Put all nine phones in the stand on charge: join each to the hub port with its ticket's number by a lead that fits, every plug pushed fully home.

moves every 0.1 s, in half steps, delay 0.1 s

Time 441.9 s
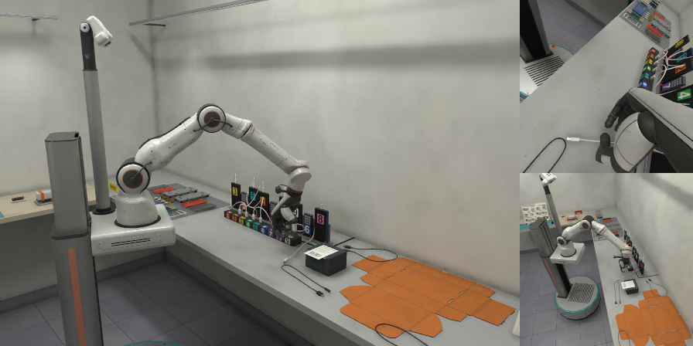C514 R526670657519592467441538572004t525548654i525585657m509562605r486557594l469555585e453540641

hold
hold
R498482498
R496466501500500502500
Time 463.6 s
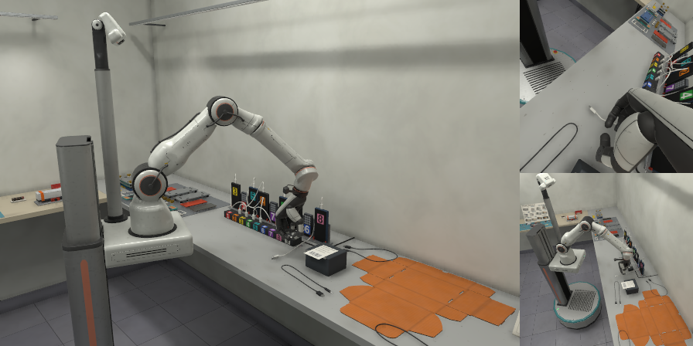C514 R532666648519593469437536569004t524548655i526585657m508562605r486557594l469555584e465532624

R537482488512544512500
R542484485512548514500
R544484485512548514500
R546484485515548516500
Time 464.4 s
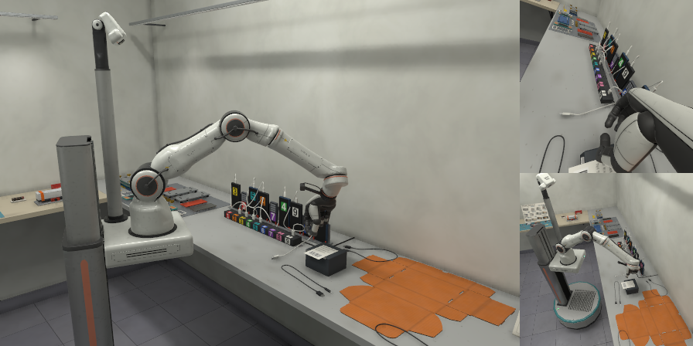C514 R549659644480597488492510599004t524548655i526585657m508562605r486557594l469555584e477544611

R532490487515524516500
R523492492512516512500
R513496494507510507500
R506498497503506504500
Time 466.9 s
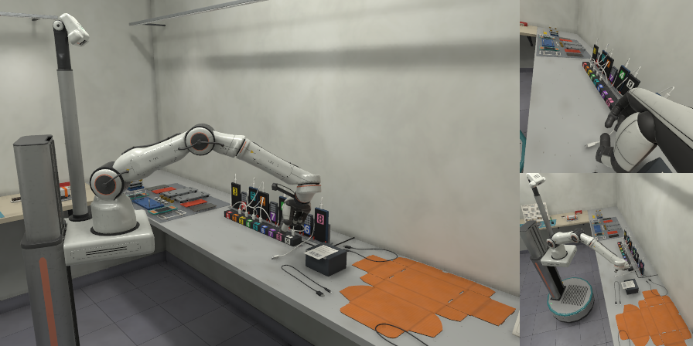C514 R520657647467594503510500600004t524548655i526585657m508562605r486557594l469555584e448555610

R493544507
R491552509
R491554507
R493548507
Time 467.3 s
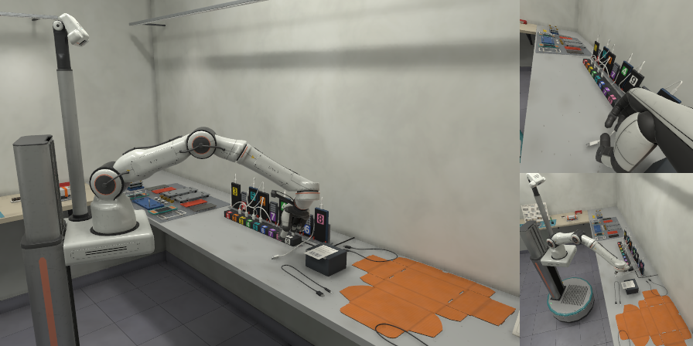C514 R518666649467594503509500600004t524548655i526585657m508562605r486557594l469555584e449559611

R495532505
R496518503
R498506500
R498502500
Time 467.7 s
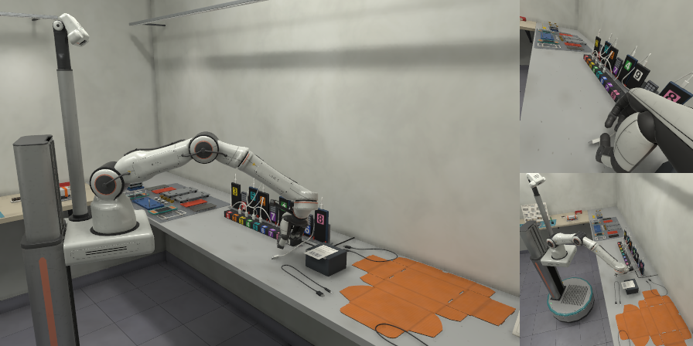C514 R517674650467594503509500600004t524548655i526585657m508562605r486557594l469555584e451563611

hold
hold
hold
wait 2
R498482500502502498500
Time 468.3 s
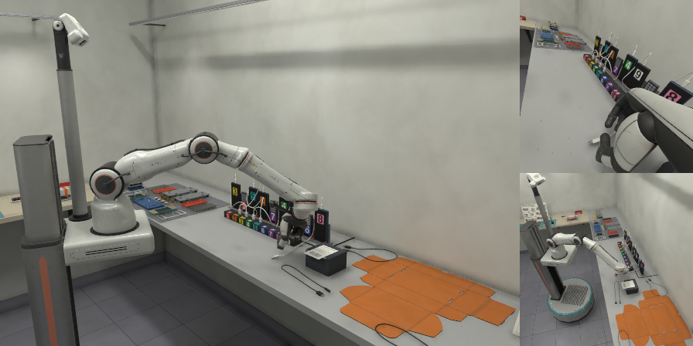C514 R517674650467594503510500600004t524548655i526585657m508562605r486557594l469555584e451563612

R498468498504506497500
R497464496510514496500
R495476495515522496500
R497484492519532491500
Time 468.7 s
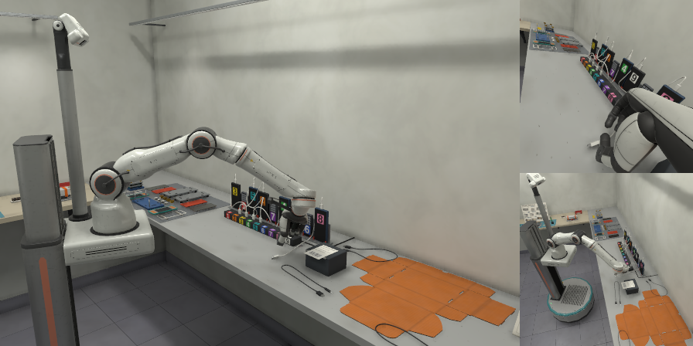C514 R517670650469595508515497599004t524548655i526585657m508562605r486557594l469555584e449557610

R494490491519540489500
R494492491514542488500
R493494493508542487500
R493494495501544484500
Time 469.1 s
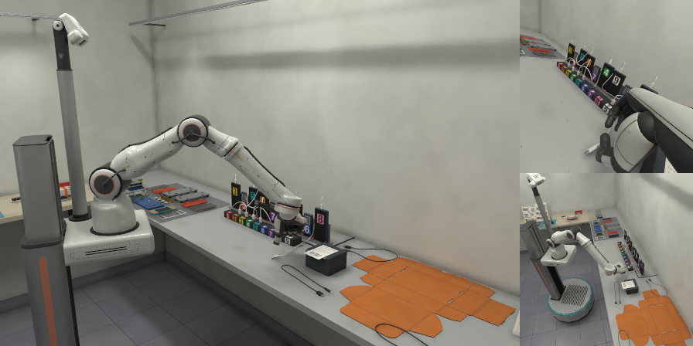C514 R518667650481595527540483590004t524548655i526585657m508562605r486557594l469555584e443546605

R491494495497542480500
R491494497488538478500
R490494500480534479500
R490494502477526479500
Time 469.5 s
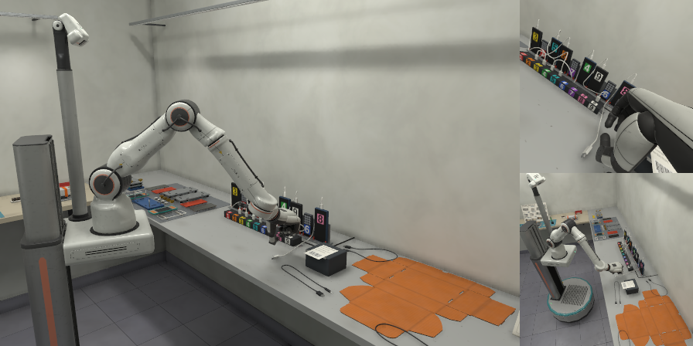C514 R518666648504596527564477574004t524548655i526585657m508562605r486557594l469555584e433533606

R490496502475518480500
R492496501475510480500
R492496503475504480500
R494496503475498480500
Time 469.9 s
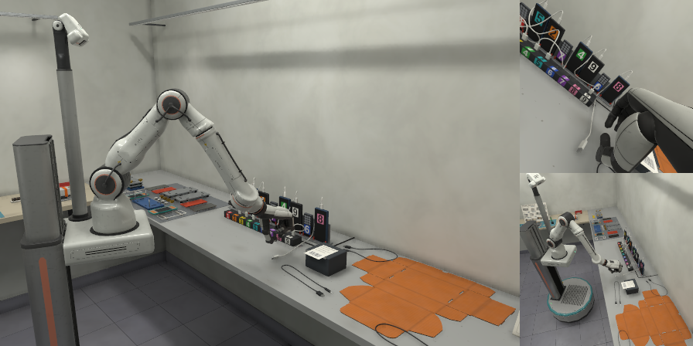C514 R517666647521597508571479567004t524548655i526585657m508562605r486557594l469555584e425525612

R494496503475496482500
R494496501475494480500
R492496501475492480500
R492498501471490480500
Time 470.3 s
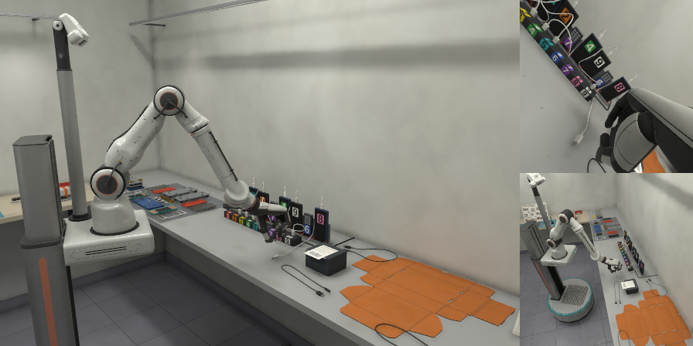C514 R517665646535593491567482572004t524548655i526585657m508562605r486557594l469555584e421522617

R494498501468490479500
R492500503466488477500
R494502503464488477500
R492506501460488480500
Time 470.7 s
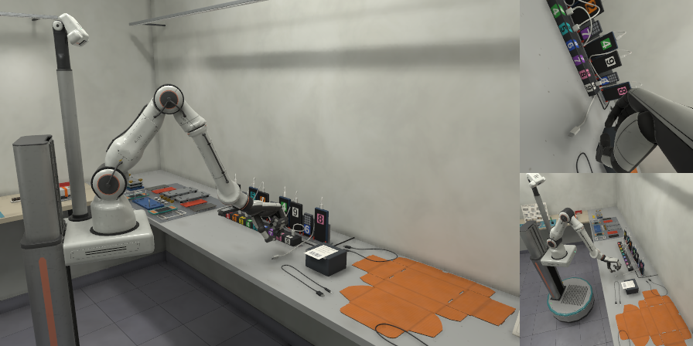C514 R516665646550583474559489580004t524548655i526585657m508562605r486557594l469555584e420521621

R494510501461490482500
R494522503465492485500
R496534503474494490500
R498532500485496494500
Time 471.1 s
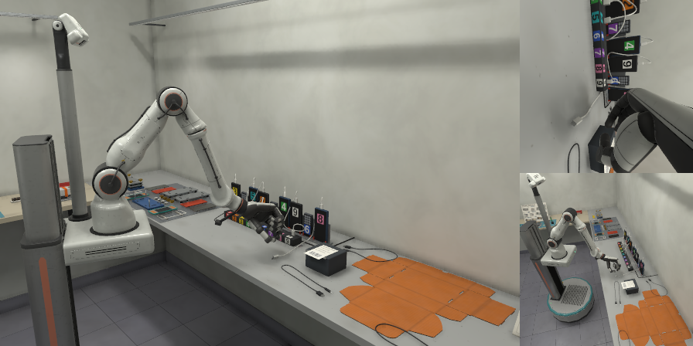C514 R516667646562566458552505585004t524548655i526585657m508562605r486557594l469555584e422524628

R498524498
R498514500
R500506500
hold
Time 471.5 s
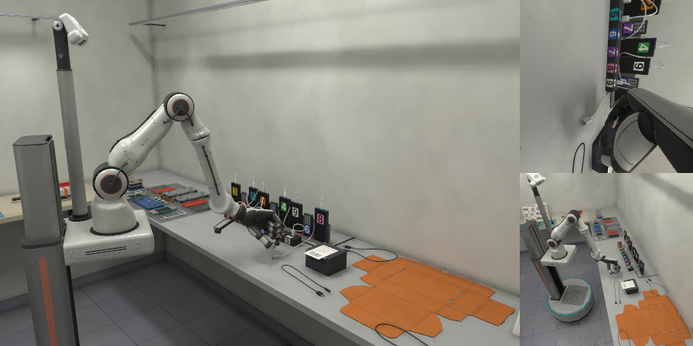C514 R516673646565561455551510586004t524548655i526585657m508562605r486557594l469555584e426529631

hold
R498498498
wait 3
R498506498
R498514498500498500500
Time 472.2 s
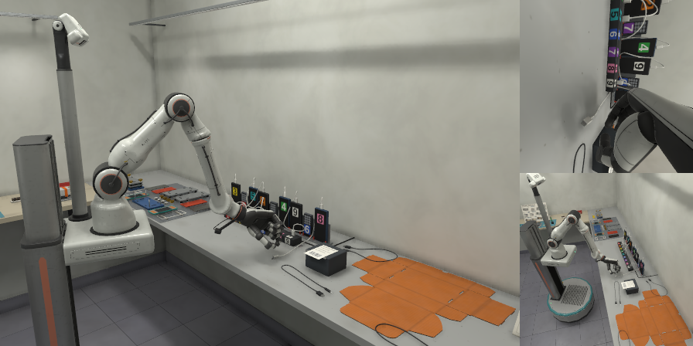C514 R516673646565561455551510586004t524548655i526585657m508562605r486557594l469555584e426529631

R500516498
R500512498
R498508498
R498504498
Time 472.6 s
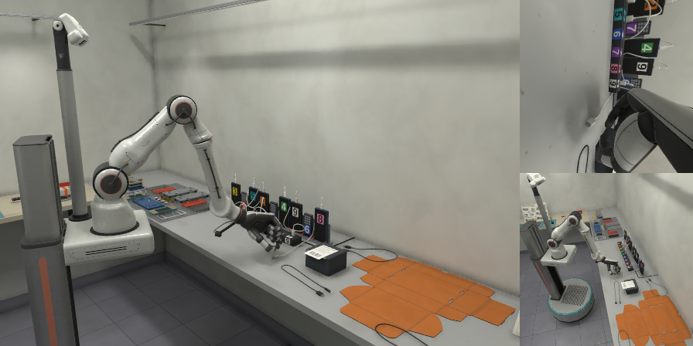C514 R516676645565561455550510586004t524548655i526585657m508562605r486557594l469555584e428532632

R500502498
R500502498
hold
hold
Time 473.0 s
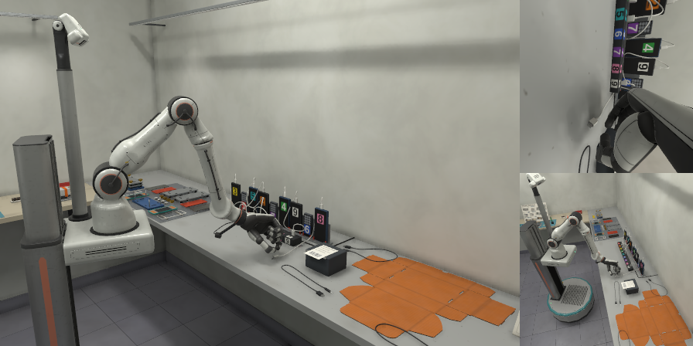C514 R516677645565561455550510586004t524548655i526585657m508562605r486557594l469555584e429533632

R498498500
hold
Rt500503500i500497500
Rt500505500i500495500
Ri500495500
Rt500504500i500495500
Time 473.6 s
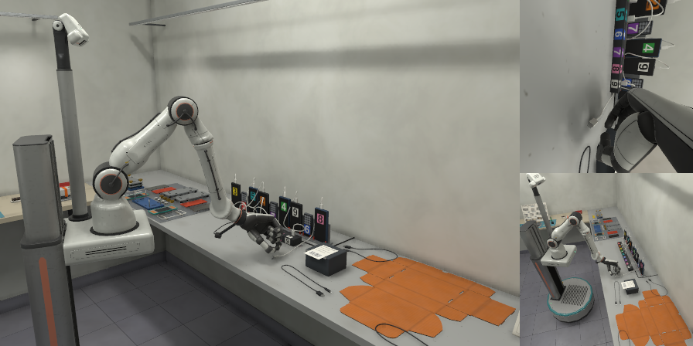C514 R516677646565561455550510586000t524551655i526583657m509561605r486557594l469555584e429533632

Rt500503500i501494500
Rt500503500i501494500
Rt500504500i501495499
Rt500504500i501497499
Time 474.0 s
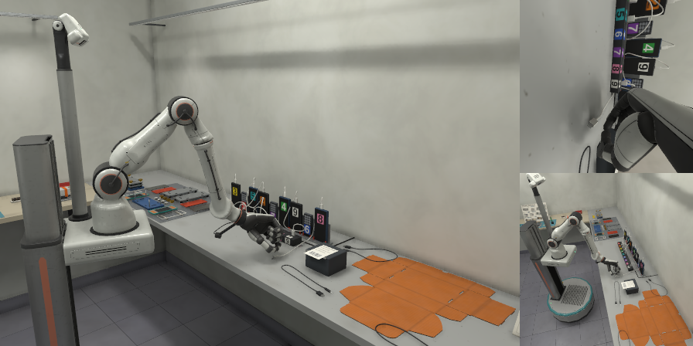C514 R516677646565561455550510586000t524555655i527577658m509561605r486557594l469555584e429533632

Rt500501499i501497499
Rt500501498i501496498m500500497r500501497l501500498
Rm500500496r500500496l501501496
Rm500500495r500500496
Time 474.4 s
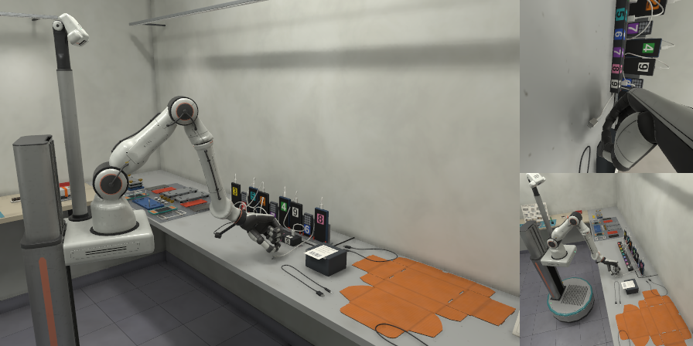C514 R516677646565561455550510586000t524557654i528574657m509562603r486557592l470556583e429533632

Rm500500496r500501496l500501497
Rr500501498
Rt500499500i500501500m501500500r499500500l501500500
Rt500495500i499507500m500500503r500500503l500500502
Rt500493500i499510500m500500506r500499506l500498504
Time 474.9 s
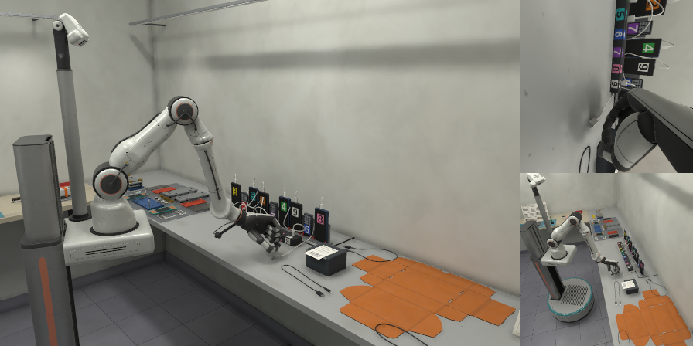C514 R516677646565561455550510586000t524556654i528574657m509562599r486558588l470557580e429533632

Rt500494500i498508500m500500506r500500503l500498504
Rr500500503l500500502
Rl501500501
hold
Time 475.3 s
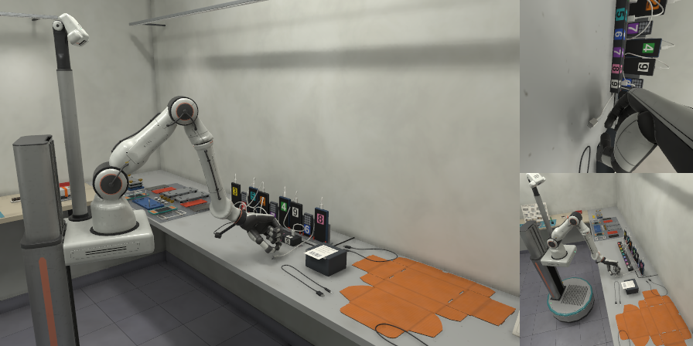C514 R516677646565561455550510586003t524549654i526584657m509561606r486557593l469555584e429533632

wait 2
R498500498
R498504498
R498506498
R500504498
hold
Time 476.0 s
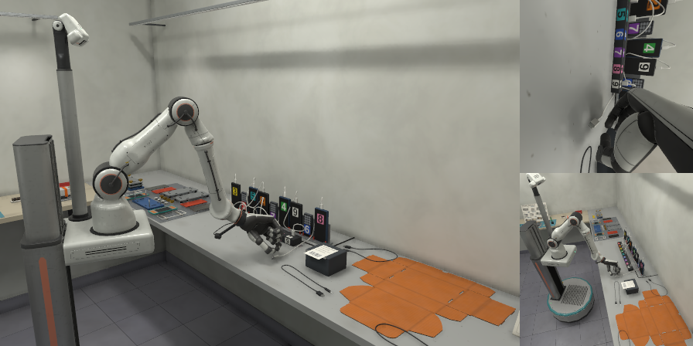C514 R516678645565561455550510586003t524549654i526584657m509561606r486557594l470555585e429533632

hold
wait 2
Rt500503500i500497500
Rt500505500i500495500
Rt500505500i500495500
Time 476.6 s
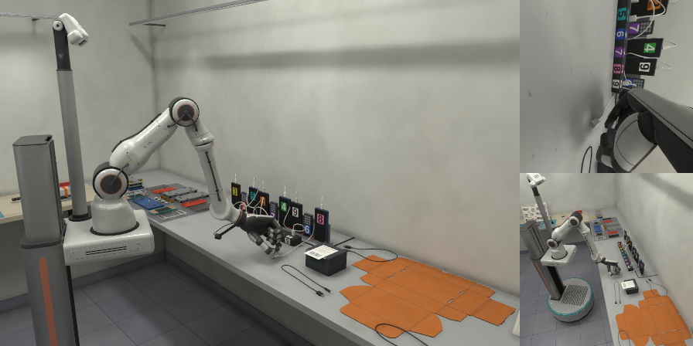C514 R516679645565561455550510586001t524550654i526583657m509561606r486557594l470555585e430534632

Ri500495500
Rt500503501i501495500
Rt500503500i501494499
Rt500504500
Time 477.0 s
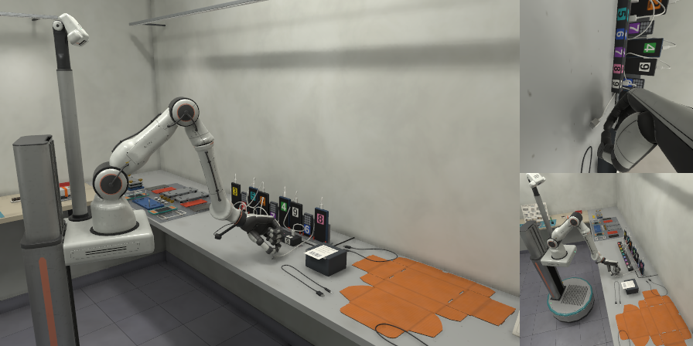C514 R516678645565561455550510586000t524555655i526577657m509561606r486557594l470555585e430533632

Rt500500499i500499500
Rt500502499i500497499m500500499r500500499l500501499
Rm500500496r500500496l500501497
Rt501505498i501495497m500499495r500500496l500500496
Rt501502499i501498499m500500495r500500496l501501496
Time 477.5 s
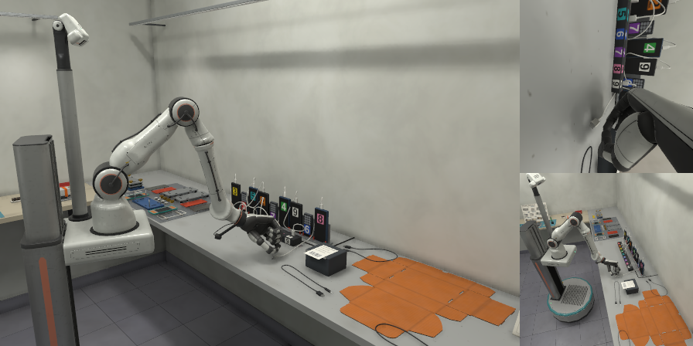C514 R516678645565561455550510586000t524556654i527574657m509561603r486557591l470556582e430533632

Ri500498499m500500495r500500496l501501496
R498496500i500499499
R498482500502500500500t500499500i500502500m500500501r499500500l500500501
R494466501504500501500t500495500i499507500m499500503r500500503l501498503
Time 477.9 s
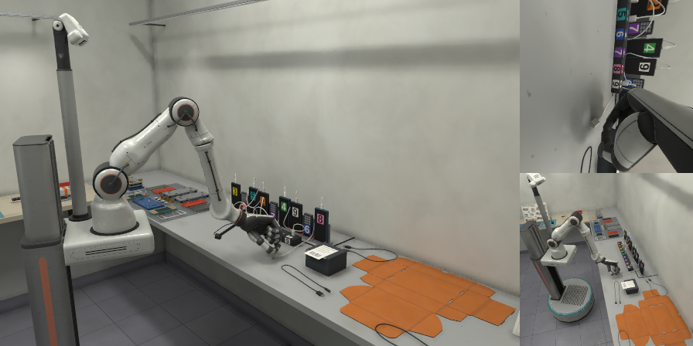C514 R516678646565561455550510586000t524556654i527574656m509561598r486557587l470557578e429533632

R485462506513500508500t500493500i499510500m499499505l500499506
R472466515523500517500t500494500m500499504r500500503
R461472522530500524500i499505500m500500503r500500503l500500503
R454482528533500527500m500501502r500500503
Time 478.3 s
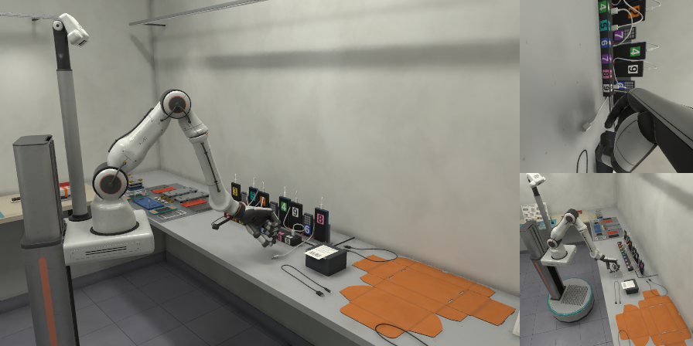C514 R511671649560571464549503587002t524549654i526584656m509560603r486557591l470556584e423526629

R448488532531498530500m500501502
R444490533529496528500
R443490535524496527500m500501501
R443492537520494527500
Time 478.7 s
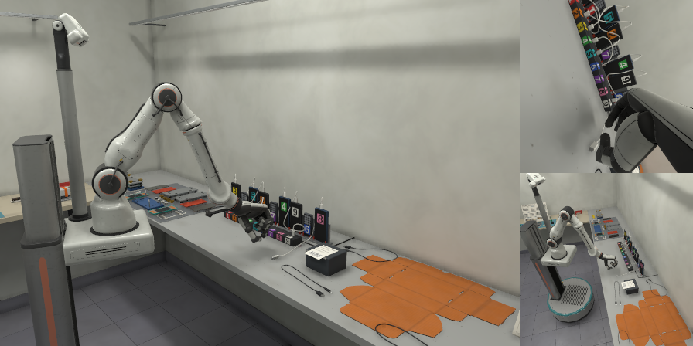C514 R500669657545588482548494588004t524548654i525586657m509561605r486557593l470555585e417520624

R443492539519490527500
R441492538516488526500
R441494540516486526500
R442494542514484526500
